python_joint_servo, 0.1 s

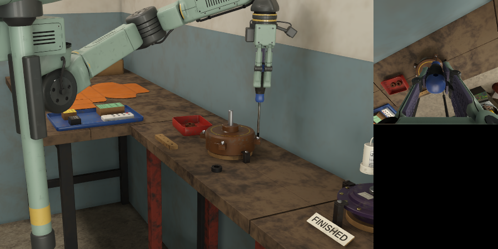R joints -8 109 76 76 74 108 -26, 694 -301 1019, -1 1 -100, -74 -68 0, 31. Torso joints 603. Base. Camera -400 -1068 1282, 69 66 -28, 69 -72 0
arm.servo_j([-0.137, 1.899, 1.320, 1.330, 1.291, 1.891, -0.451])
arm.gripper.move(0.031)
torso.move(0.603)
base.move(0.000, 0.000, 0.000)

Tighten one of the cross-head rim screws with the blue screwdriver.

arm.servo_j([-0.135, 1.900, 1.328, 1.333, 1.291, 1.892, 0.048])
arm.gripper.move(0.022)
torso.move(0.604)
